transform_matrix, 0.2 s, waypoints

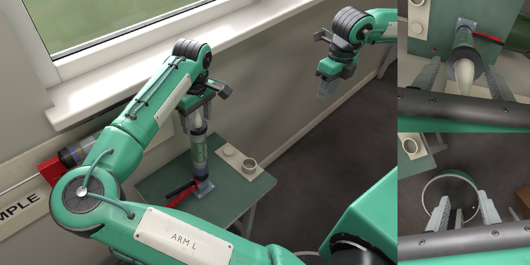R 431 -211 341, 1 1 -100, 0 -100 -1, 44. L 568 168 330, 0 0 -100, -20 98 0, 72. Base. Camera 98 443 844, 60 -36 -71, -55 -83 -5
right matrix: 1.000 0.000 0.009 0.431 0.000 -1.000 0.009 -0.211 0.009 -0.009 -1.000 0.341; gripper: 0.044
left matrix: -0.980 -0.199 0.001 0.568 -0.199 0.980 -0.004 0.168 0.000 -0.004 -1.000 0.330; gripper: 0.072
base: 0.000 0.000 0.000

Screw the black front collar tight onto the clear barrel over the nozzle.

right matrix: 1.000 0.000 0.009 0.433 -0.001 -1.000 0.009 -0.208 0.009 -0.009 -1.000 0.338
left matrix: -0.980 -0.197 0.000 0.568 -0.197 0.980 -0.003 0.168 0.000 -0.003 -1.000 0.333
